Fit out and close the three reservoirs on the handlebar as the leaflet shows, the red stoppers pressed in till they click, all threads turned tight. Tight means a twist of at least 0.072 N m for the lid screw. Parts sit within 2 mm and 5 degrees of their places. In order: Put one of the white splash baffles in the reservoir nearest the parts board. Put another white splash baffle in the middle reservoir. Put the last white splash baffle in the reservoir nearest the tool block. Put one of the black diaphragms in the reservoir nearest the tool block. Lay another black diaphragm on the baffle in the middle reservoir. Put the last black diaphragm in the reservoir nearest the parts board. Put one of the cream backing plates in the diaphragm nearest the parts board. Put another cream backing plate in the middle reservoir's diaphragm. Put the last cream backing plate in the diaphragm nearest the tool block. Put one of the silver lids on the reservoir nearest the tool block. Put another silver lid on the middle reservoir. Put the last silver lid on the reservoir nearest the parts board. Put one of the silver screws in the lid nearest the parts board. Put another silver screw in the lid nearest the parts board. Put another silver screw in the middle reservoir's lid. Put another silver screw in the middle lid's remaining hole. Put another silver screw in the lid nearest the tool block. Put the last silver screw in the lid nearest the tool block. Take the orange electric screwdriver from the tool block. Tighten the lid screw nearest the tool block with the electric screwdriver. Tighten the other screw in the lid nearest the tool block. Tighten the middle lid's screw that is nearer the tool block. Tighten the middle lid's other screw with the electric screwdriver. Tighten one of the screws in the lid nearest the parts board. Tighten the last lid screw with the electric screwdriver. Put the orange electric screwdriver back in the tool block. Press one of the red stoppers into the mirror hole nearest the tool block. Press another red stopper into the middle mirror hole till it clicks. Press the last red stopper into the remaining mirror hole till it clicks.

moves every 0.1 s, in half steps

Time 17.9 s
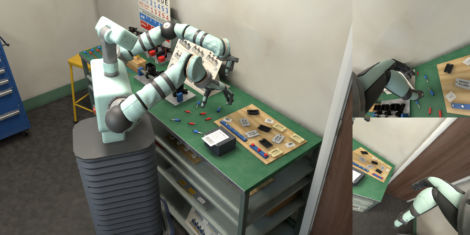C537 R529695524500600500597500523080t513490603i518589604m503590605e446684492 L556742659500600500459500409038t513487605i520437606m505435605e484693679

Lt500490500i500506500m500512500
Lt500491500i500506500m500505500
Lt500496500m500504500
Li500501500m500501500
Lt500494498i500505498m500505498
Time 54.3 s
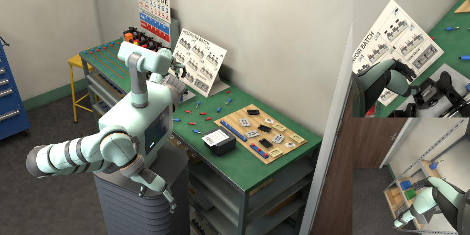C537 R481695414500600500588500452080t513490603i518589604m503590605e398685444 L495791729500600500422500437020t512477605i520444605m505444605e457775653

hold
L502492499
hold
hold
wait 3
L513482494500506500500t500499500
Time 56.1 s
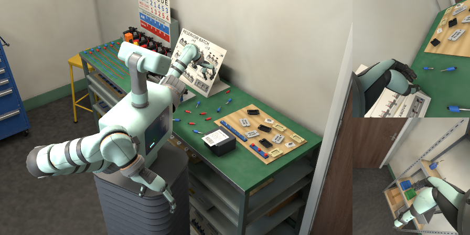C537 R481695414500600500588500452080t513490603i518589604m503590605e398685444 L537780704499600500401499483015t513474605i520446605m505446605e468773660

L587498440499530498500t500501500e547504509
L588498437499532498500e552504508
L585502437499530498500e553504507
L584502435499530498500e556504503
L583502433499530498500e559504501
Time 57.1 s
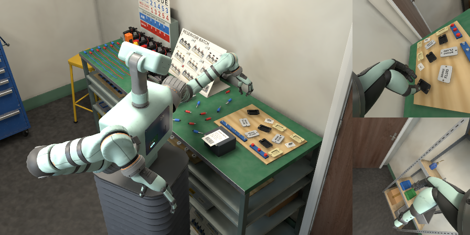C537 R481695414500600500588500452080t513490603i518589604m503590605e398685444 L582783667499600500408500539016t513475605i520447605m505446605e500774661

L570510425499530498500e566504479
L569512424499530498500e568502475
L568514422499530498500e567502471
L565514419499530498500e568502465
L563516418501530497500e568502461
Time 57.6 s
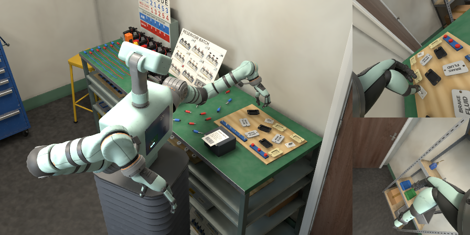C537 R481695414500600500588500452080t513490603i518589604m503590605e398685444 L601788645500600500423500564016t513475605i520447605m505446605e519774654

L563518418501530497500e567500456
L560520418499528498500e568498451
L560522418499528498500e566496445
L559522416499530498500e566494440
L556524415500530500500e565490436
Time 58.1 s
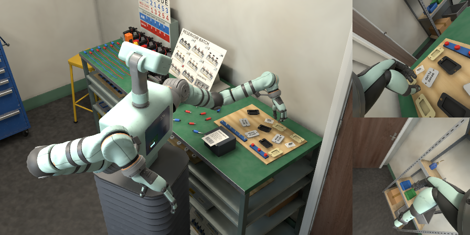C537 R481695414500600500588500452080t513490603i518589604m503590605e398685444 L618794622499600500444500583016t513475605i520447605m505446605e537773640

L554528417502530499500e563484433
L550532422501528497500e557480431
L544534431499524498500
L529530451499520498500
L514526471501514497500
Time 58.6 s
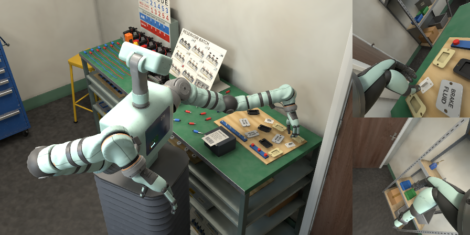C537 R481695414500600500588500453080t513490603i518589604m503590605e398685444 L630803605500600500465500594016t513475605i520447605m505446605e552767623

L505514487
hold
hold
hold
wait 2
L496498501
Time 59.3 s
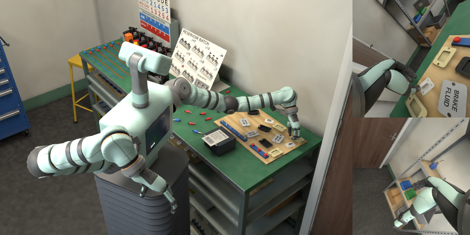C537 R481695414500600500588500452080t513490603i518589604m503590605e398685444 L630805604500600500466500594016t513475605i520447605m505446605e553766621

L494498502
hold
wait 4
L498496501
hold
hold
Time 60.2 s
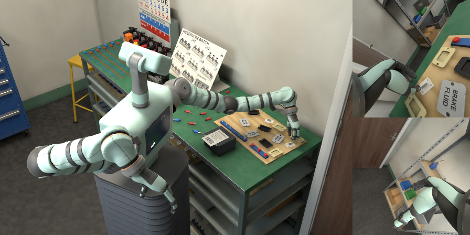C537 R481695414500600500588500452080t513490603i518589604m503590605e398685444 L630805604500600500466500594016t513475605i520447605m505446605e553767621

L497516499498502501500
L498534497498504501500
L499536496500504500500
L500528500
L498516501
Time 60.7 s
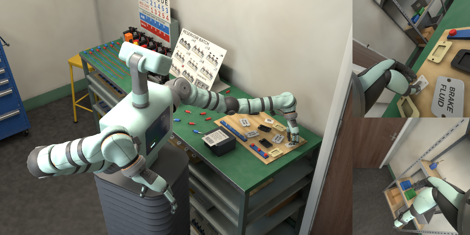C537 R481695414500600500588500452080t513490603i518589604m503590605e398685444 L630813603500600499468500595016t513475605i520447605m505446605e554766619

L498506501
L497500502
hold
hold
Lt500497500i500502500m500503500
Lt500495500i500504500m500505500
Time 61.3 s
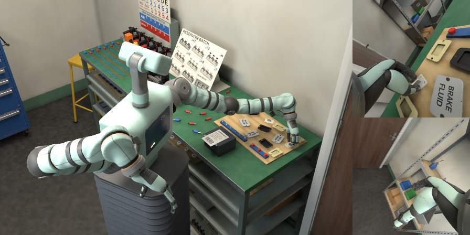C537 R481695414500600500588500452080t513490603i518589604m503590605e398685444 L630814603500600500468500595014t513474605i520448605m505448605e554767619

Lt500495500i500504500
Lt500495500i500505500m500505500
Lt500495500i500505500m500505500
Lt500495500i500505500m500505500
Li500505500m500505500
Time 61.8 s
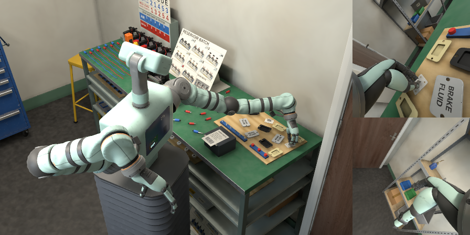C537 R481695414500600500588500452080t513490603i518589604m503590605e398685444 L630814603500600500468500595002t513468605i520454606m505454606e554767619

Lt500498499i500500499m500501499
Li499500499m500500499
L497494499
L497486499
L498474501
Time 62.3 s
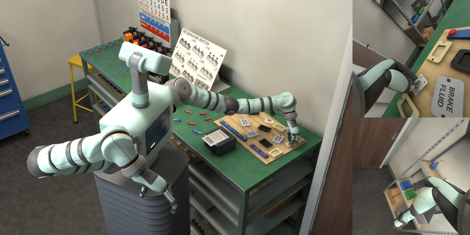C537 R481695414500600500588500452080t513490603i518589604m503590605e398685444 L630813603500600500468500595002t513468605i520453605m505454605e554767620

L498466501
L497462499
L497464499
L498472501
L498480501
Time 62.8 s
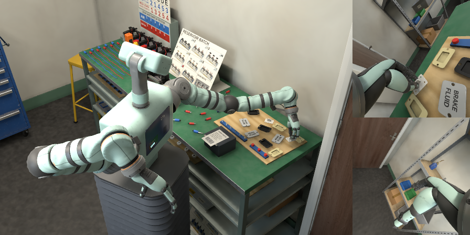C537 R481695414500600500588500452080t513490603i518589604m503590605e398685444 L630804603500600500468500595002t513468605i520453605m505454605e554766621

hold
hold
hold
L491478511500494500500
L479462526500486500500
L462458548500480500500
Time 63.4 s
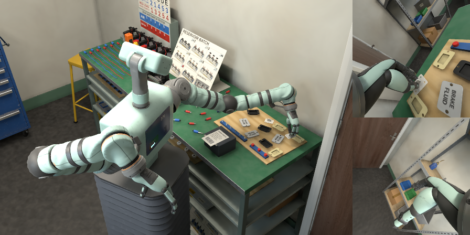C537 R481695414500600500588500453080t513490603i518589604m503590605e398685444 L628800606500600500463500593002t513468605i520453605m505454605e551767625

L449458567498474501500
L440464578498470501500e438526565
L436470583498470501500e434522563
L434474584498468501500e431516562
L434476584498468501500e430512560
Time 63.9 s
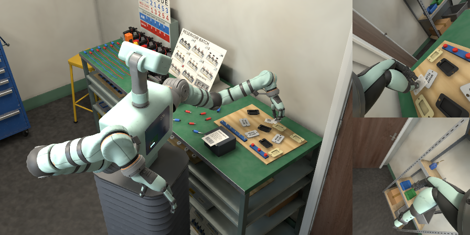C537 R481695414500600500588500453080t513490603i518589604m503590605e398685444 L612791627500600499439501579002t513468605i520453605m505454605e534774642

L433478583498470501500e429508556
L430480582499470503500e428504550
L429480580501468502500e426502544
L427480582501468502500e424502538
L425484581498468501500e425500532
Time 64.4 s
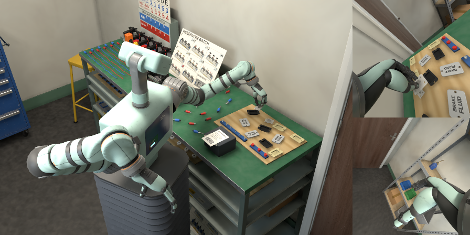C537 R481695414500600500588500452080t513490603i518589604m503590605e398685444 L594786649500600500418501558002t513468605i520453605m505454605e513776655

L424486577498470501500e423500526
L423486575501470502500e424500521
L420488574501468502500e425500518
L418488571501468502500e424498513
L417490569499468503500e427498507
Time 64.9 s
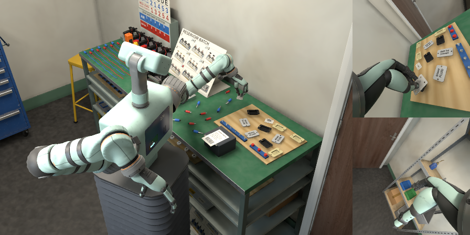C537 R481695414500600500588500452080t513490603i518589604m503590605e398685444 L572783669501600500405501532002t513468605i520453605m505454605e492776660

L416492568498468501500e428498501
L413492567500468500500e430498497
L412492566501468502500e432498493
L411496561499468503500e436496491
L410496560501470502500e438496487
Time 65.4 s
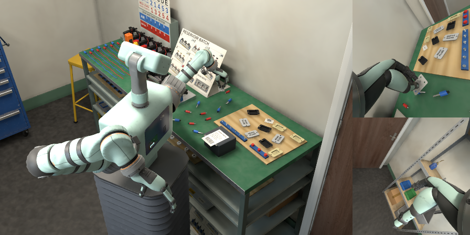C537 R481695414500600500588500452080t513490603i518589604m503590605e398685444 L548781687500600499400500502002t513468605i520453605m505454605e473776659

L409496558501470502500e441496485
L408496556501468502500e444496483
L408498553500468500500e449498482
L407498552500468500500e452498480
L406500550499468503500e458496481
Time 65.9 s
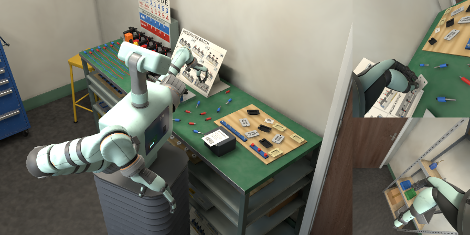C537 R481695414500600500588500452080t513490603i518589604m503590605e398685444 L523781703501600499404501472002t513468605i520453605m505454605e458775654

L405502549499468503500e460494481
L406504547501470502500e465496481
L411506544501472502500e470498482
L421508537501474502500e480500485
L443512527501480502500
